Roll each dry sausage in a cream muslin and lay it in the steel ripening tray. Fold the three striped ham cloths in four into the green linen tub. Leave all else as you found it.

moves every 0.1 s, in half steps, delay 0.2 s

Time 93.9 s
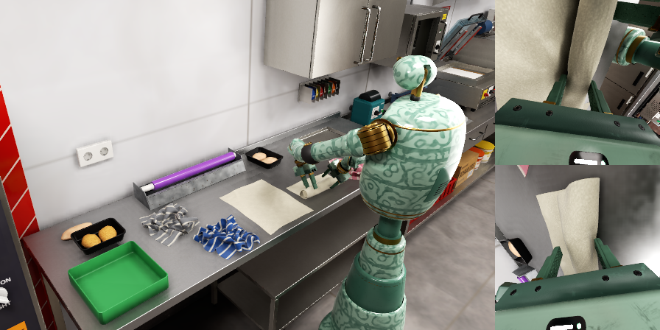C529 R614772704463583541556556438059e700724711 L592772683537583459556445438041e578699638

hold
R500498500500500500497
hold
R500500500500500500497
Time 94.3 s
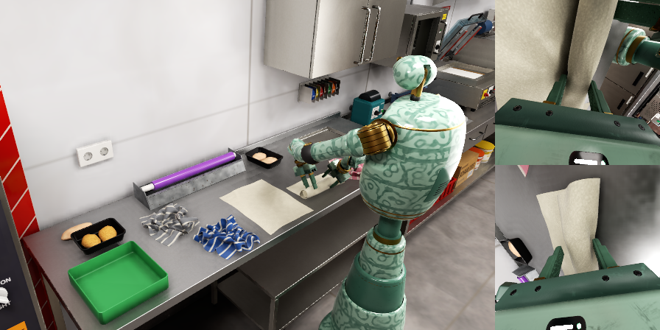C529 R614772704463583541556555438053e700724711 L592772683537583459556445438041e578699638

hold
R500500498500500500497
hold
R500498500500500500497
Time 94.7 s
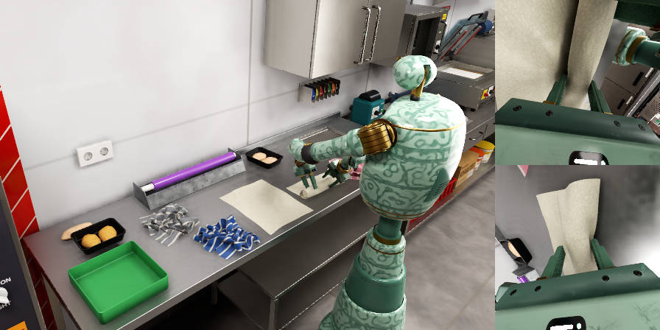C529 R614772704463583541556555438047e700724711 L592772683537584459556445438041e578699638

hold
R502498500500500500497 L500498498500502498500
hold
R500500500502500500497
